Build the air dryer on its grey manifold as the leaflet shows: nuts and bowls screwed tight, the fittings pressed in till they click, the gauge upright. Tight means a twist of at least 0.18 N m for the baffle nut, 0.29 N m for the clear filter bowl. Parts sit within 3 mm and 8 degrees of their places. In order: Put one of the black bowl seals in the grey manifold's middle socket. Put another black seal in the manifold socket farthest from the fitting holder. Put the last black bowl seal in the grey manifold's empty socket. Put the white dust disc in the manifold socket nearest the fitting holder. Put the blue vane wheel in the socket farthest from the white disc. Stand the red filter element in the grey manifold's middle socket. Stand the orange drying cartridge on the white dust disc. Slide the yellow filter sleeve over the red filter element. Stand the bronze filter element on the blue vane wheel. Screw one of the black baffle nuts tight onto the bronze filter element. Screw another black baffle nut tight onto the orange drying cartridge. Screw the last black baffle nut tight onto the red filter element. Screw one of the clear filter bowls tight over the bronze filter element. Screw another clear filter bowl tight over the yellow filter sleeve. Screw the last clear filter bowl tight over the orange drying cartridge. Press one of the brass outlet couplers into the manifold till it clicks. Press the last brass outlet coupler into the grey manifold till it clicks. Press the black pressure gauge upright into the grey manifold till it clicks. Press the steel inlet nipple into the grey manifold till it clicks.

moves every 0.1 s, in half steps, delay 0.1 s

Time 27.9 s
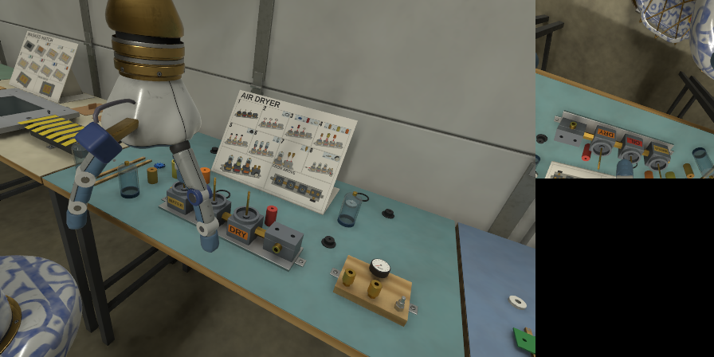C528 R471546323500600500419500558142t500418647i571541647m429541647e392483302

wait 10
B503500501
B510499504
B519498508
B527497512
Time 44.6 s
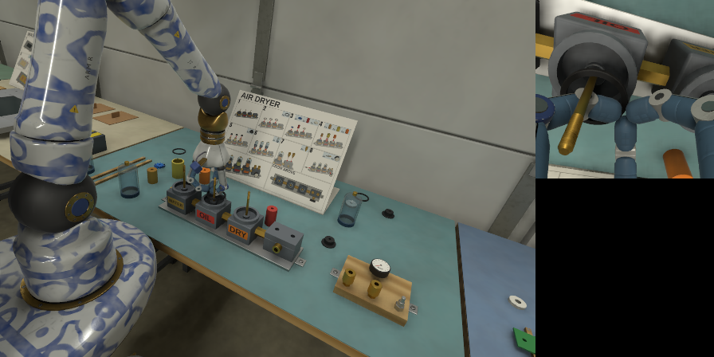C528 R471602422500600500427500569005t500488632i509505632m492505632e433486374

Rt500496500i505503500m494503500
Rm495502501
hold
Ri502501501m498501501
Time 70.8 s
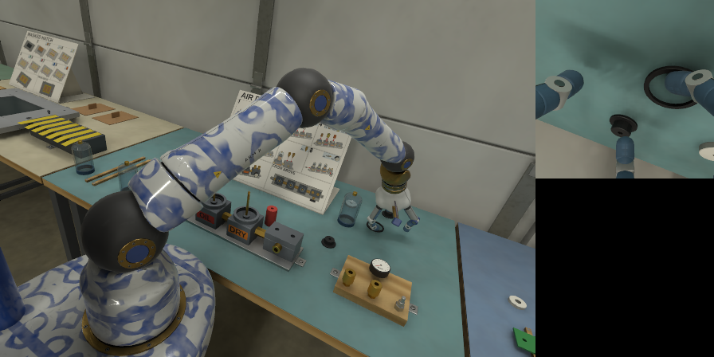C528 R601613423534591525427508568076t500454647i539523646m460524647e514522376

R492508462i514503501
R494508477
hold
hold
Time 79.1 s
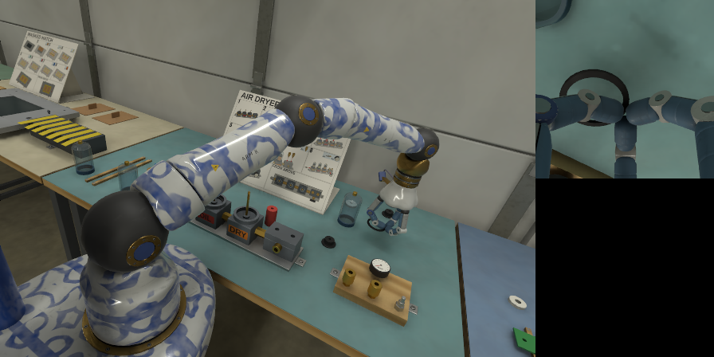C528 R591609409500600501596500471004t500490632i508506632m492506632e515535386

R445466474498462499500
R438466476499462502500
R433466481499462502500
R424466489498462501500
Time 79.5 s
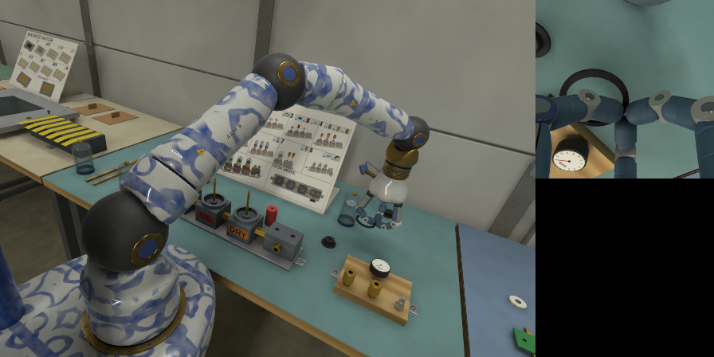C528 R578602403500600501600500499004t500490632i508506632m492505632e503519385

R416468495498462501500
R413470500498462501500
R410470504498462501500
R407468507498462501500
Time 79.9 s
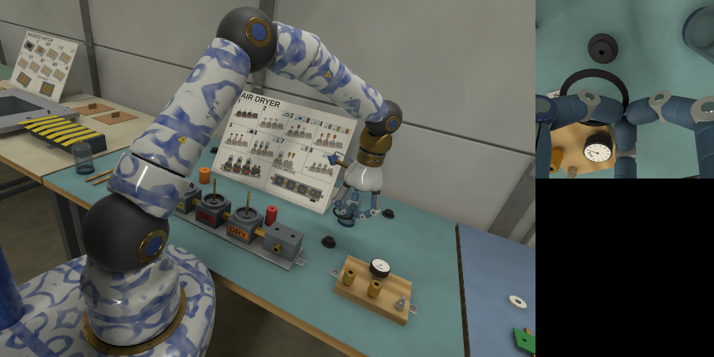C528 R560595402501600501596499529004t500490632i508506632m492506632e488504381

R404468508499464502500
R404470508499464502500m504495496
R402470508498462501500
R402472508498460501500
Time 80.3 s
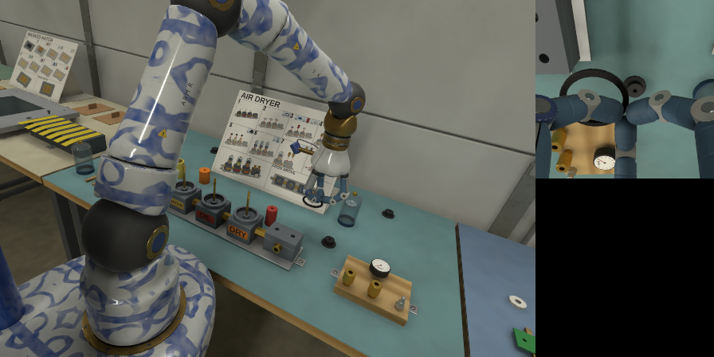C528 R538589404501600501583499555004t500490632i508506632m492505632e474492371

R407474507499462502500i498495498
R411474506499462502500
R418478504498464501500
R424486504498466501500
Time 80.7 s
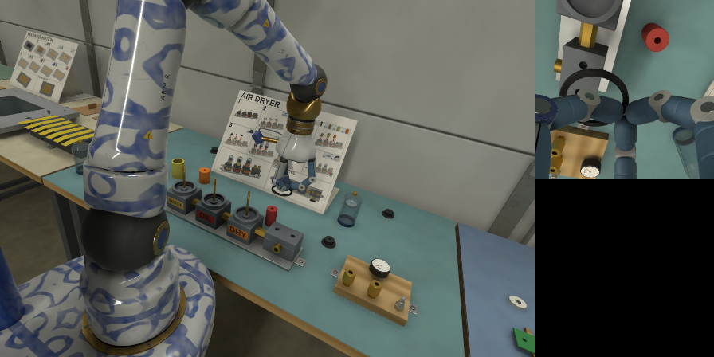C528 R518583405501600501564499577004t500490633i508505632m492505632e464485357

R433494502499470502500
R448508502499480502500
R466518501499492502500
R485514500
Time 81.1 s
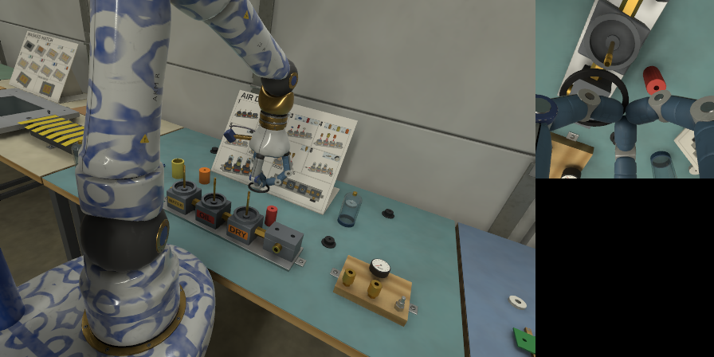C528 R505583405501600500548499588004t500490633i508505632m492505632e461483348

R496504499
hold
hold
R499508502
R499518502
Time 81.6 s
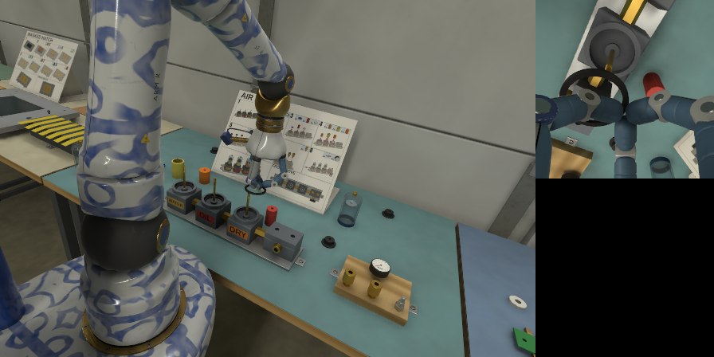C528 R503585405500600500548500588004t500490633i508505632m492505632e460483348

R501530502
R501538502t500505496i499495498m504494496
R501544502
R501548504
